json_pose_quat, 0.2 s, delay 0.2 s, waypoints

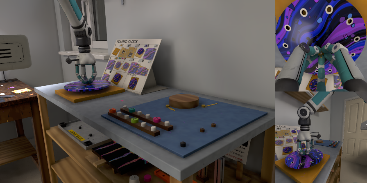R 534 393 66, 0 1 -100, 70 72 1, 13, tips 0 -14 144, 14 -5 144, 10 12 144, -8 12 144, -14 -6 144. Base. Camera 20 -708 295, 59 77 -24, 79 -61 -4
{"arm": {"position": [0.534, 0.393, 0.066], "rotation": [0.000, 0.376, 0.927, 0.003], "gripper": 0.013, "thumb": [0.000, -0.014, 0.144], "index": [0.014, -0.005, 0.144], "middle": [0.010, 0.012, 0.144], "ring": [-0.008, 0.012, 0.144], "little": [-0.014, -0.006, 0.144]}, "base": [0.000, 0.000, 0.000]}

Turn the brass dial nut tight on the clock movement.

{"arm": {"position": [0.531, 0.390, 0.038], "rotation": [-0.002, 0.667, 0.745, 0.002], "gripper": 0.000, "thumb": [0.000, -0.008, 0.142], "index": [0.001, 0.000, 0.138], "middle": [0.001, 0.003, 0.139], "ring": [-0.002, 0.003, 0.138], "little": [-0.005, -0.002, 0.139]}, "base": [0.001, 0.000, 0.000]}
